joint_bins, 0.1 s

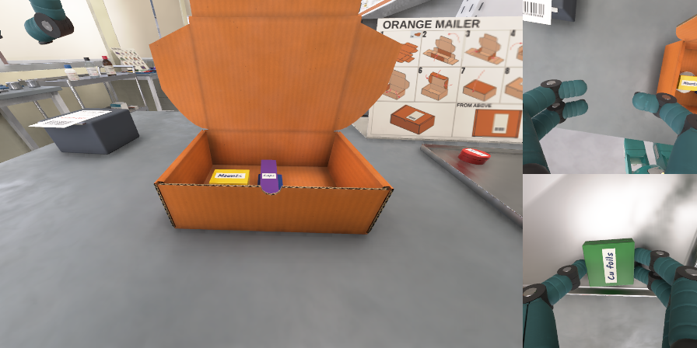R joints 104 99 -117 126 -93 58 50, 334 -383 21, 0 -1 -100, -100 9 0, 47, tips 0 -32 145, 12 32 146, -12 33 146. L joints 96 84 -66 128 -87 86 -23, 417 247 199, 26 3 -97, 1 -100 -3, 45, tips 0 32 130, 12 -30 130, -12 -30 130. Torso joints 470. Base. Head 0 34. Camera 196 0 188, 83 0 -57, 0 -100 0

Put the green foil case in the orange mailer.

136 136 135 132 137 141 123 65 128 128 128 128 128 128 128 128 128 128 128 128 128 128 128 128 91 128 128 128 128 128 128 128 128 128 128 128 128 128 128 128
